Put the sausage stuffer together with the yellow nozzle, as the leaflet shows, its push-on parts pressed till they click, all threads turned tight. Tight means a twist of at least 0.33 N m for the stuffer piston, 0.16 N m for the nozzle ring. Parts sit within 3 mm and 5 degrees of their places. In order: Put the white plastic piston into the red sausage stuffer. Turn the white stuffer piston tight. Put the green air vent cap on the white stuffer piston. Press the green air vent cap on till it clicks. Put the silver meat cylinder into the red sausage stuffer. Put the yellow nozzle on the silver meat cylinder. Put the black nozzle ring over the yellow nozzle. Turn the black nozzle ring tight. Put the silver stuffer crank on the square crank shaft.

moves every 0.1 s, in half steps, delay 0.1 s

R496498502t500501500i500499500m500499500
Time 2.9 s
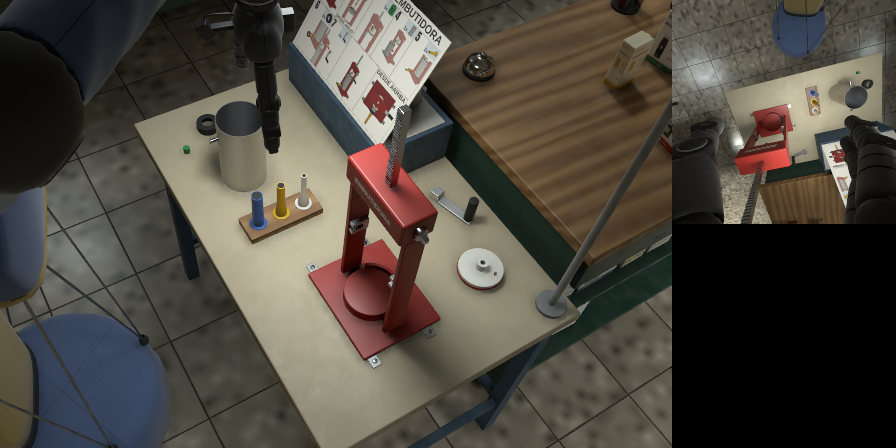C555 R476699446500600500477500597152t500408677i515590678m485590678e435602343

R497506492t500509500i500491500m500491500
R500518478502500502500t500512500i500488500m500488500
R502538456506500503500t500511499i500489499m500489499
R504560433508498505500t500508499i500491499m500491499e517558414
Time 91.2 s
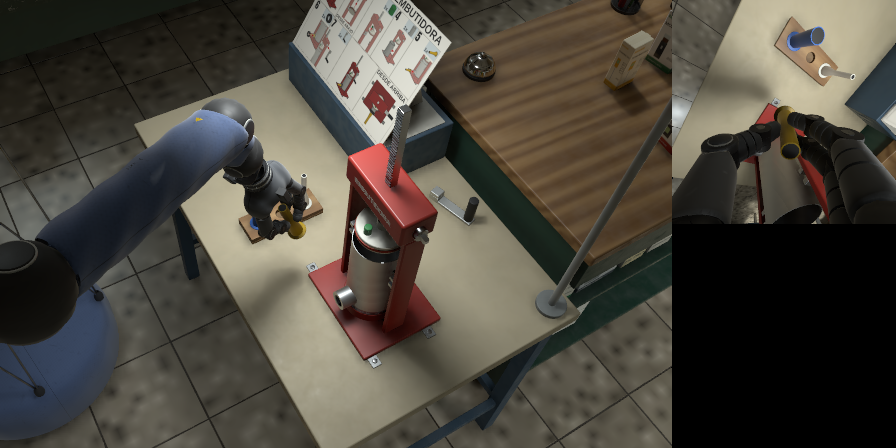C555 R485797457531593519548467581005t500486676i515514678m485514678e410686349

R481536425541558492500e403580382
R478542430546558494500e396582391
R476544436552558495500e387584398
R479548440558558497500e381588406
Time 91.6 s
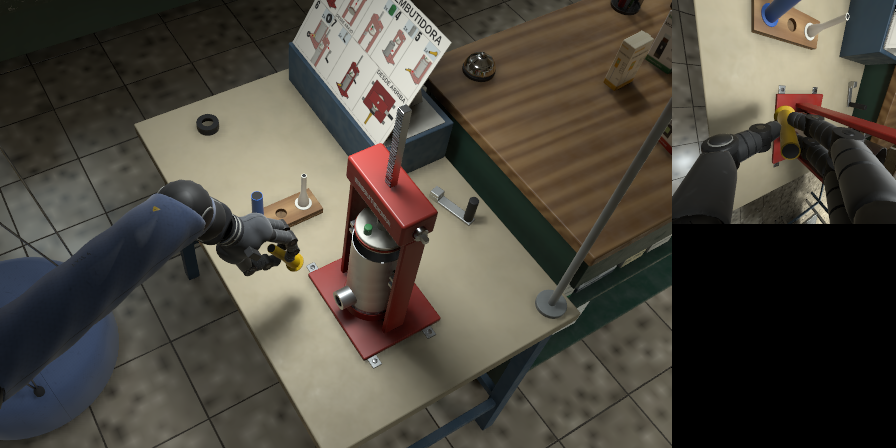C555 R481806440548583528574444538005t500486676i515513678m485514678e389704324

R481552443562556499500e383586420
R484550453564552500500e394578437
R493546461566548500500e410570454
R501548468570546502500e433566472
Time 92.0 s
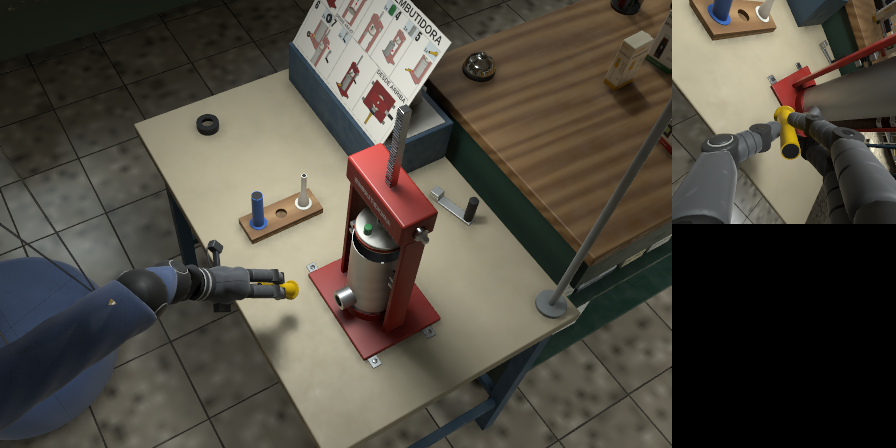C555 R477817428564567538577440476005t500486676i515513678m485514678e365721309

R510546475575542503500e455564486
R523542484575538503500e478568500
R534536493573532504500e499572514
R532528499563524505500e508562517
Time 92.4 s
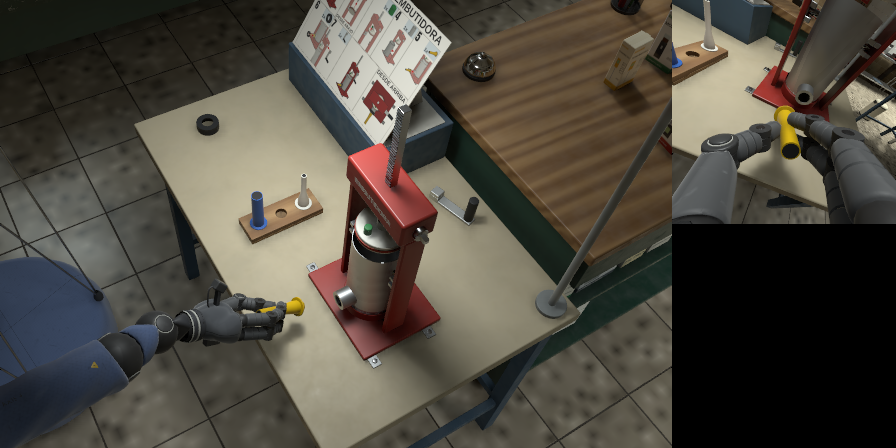C555 R480826422576546545561470427005t500486676i515513678m485514678e356734306

R526516502544516502500e512546517
R515506507524508500500
R505500506
hold
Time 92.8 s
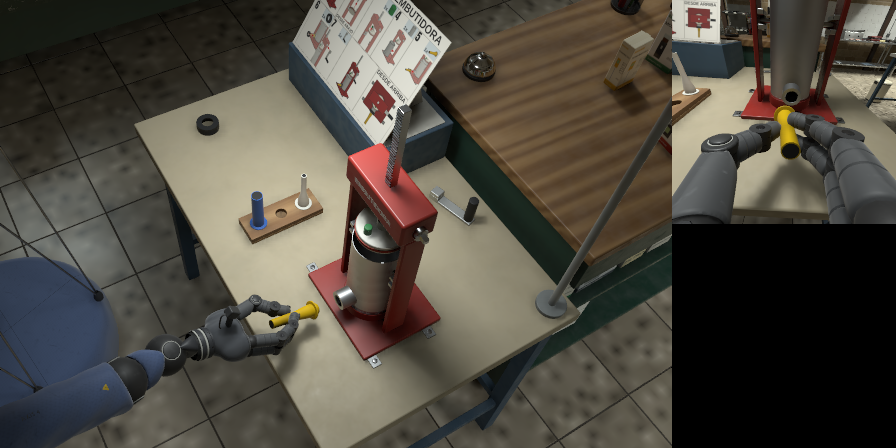C555 R486831421582532548551500414005t500486676i515513678m485514678e357743309

hold
R498498502500500498500
hold
R506500503507502489500
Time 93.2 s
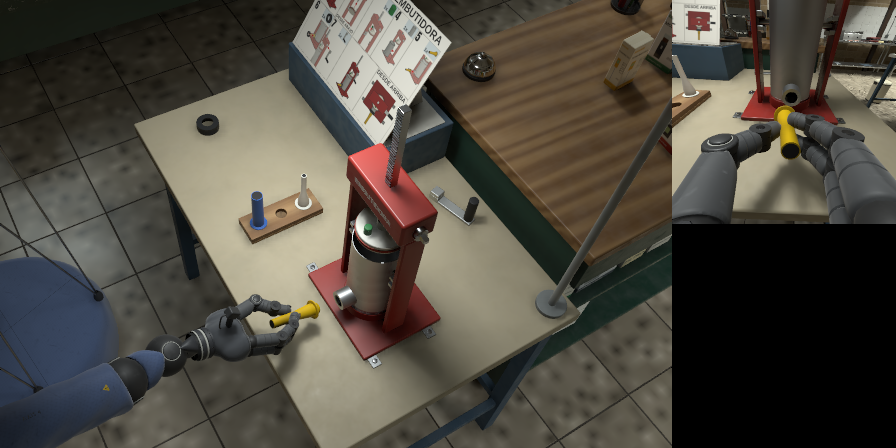C555 R486831421582531548551500414005t500486676i515513678m485514678e357744309

R516506503516504475500
R522510502519504468500
R522510502519504468500
R521508506514504475500
